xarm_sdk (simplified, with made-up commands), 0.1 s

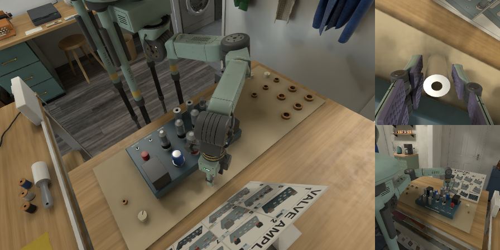R 745 -256 55, 0 0 -100, 30 -95 0, 39. Base. Camera 925 -458 655, -50 38 -77, 71 70 -12
arm.set_servo_cartesian([744.9, -256.4, 54.7, 179.8, 0.2, 17.4])
arm.set_gripper_position(274)
base.move(0.0, 0.0, 0.0)

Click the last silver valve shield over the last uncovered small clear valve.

arm.set_servo_cartesian([744.8, -256.4, 54.7, 179.8, 0.2, 17.4])
arm.set_gripper_position(118)
